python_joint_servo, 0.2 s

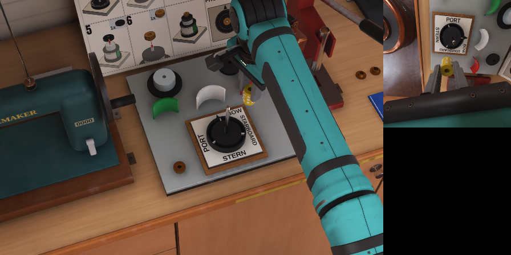R joints -8 6 78 -1 95 71, 713 88 214, 0 -1 -100, 89 45 0, 25. Camera -4 323 1222, 54 -8 -84, -17 -99 -1
arm.servo_j([-0.137, 0.113, 1.367, -0.010, 1.656, 1.237])
arm.gripper.move(0.025)

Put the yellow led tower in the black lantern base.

arm.servo_j([-0.188, 0.134, 1.350, -0.002, 1.656, 1.501])
arm.gripper.move(0.000)
